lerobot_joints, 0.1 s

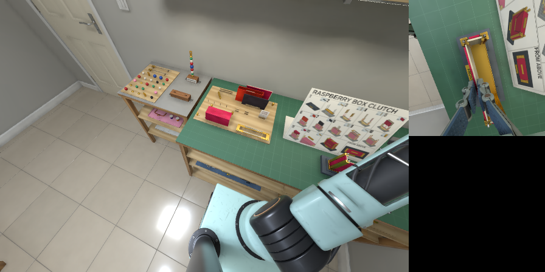R joints 35 53 -19 72 17 58 33, 454 -441 127, 0 0 -100, 100 1 0, 6. Torso joints 399. Base. Camera -18 163 720, 48 21 -85, 40 -91 0
{"j1.pos": 35.2, "j2.pos": 52.8, "j3.pos": -18.9, "j4.pos": 72.2, "j5.pos": 17.5, "j6.pos": 58.0, "j7.pos": 32.8, "grip.pos": 4, "t1.pos": 399.1, "forward.pos": 0.0, "left.pos": 0.0, "turn_left.pos": 0.0}

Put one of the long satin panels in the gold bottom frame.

{"j1.pos": 35.2, "j2.pos": 52.8, "j3.pos": -18.9, "j4.pos": 72.2, "j5.pos": 17.5, "j6.pos": 57.9, "j7.pos": 32.8, "grip.pos": 12, "t1.pos": 399.0, "forward.pos": 0.0, "left.pos": 0.1, "turn_left.pos": 0.0}
